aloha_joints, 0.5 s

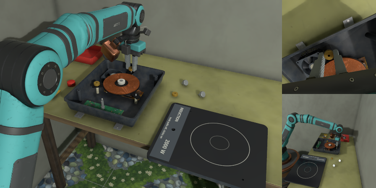R joints -24 26 75 0 79 -166, 836 346 61, 0 0 -100, 18 -98 0, 22. Base. Camera 175 -365 639, 57 56 -59, 71 -70 1
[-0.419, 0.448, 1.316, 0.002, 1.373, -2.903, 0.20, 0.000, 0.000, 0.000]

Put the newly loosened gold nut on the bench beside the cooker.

[-0.406, 0.501, 1.174, 0.001, 1.464, -2.292, 0.00, 0.000, 0.000, 0.000]
